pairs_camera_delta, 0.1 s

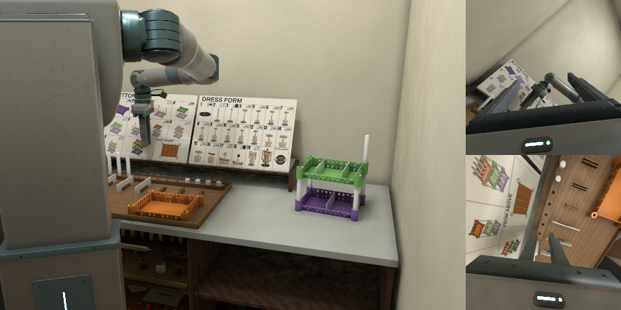R -354 -50 1754, 2 96 27, -11 27 -96, 30. L -585 -145 1470, 37 -60 71, 38 -61 -70, 128. Base. Camera 624, 0 -96 -28

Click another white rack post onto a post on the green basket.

R: position x=-57 y=+6 z=+19 rotation rx=+0.4 ry=-0.1 rz=+0.5 | L: position x=+0 y=+0 z=+0 rotation rx=+0.0 ry=+0.0 rz=+0.1 | base forward=+0 left=+0 turn_left=+0.0
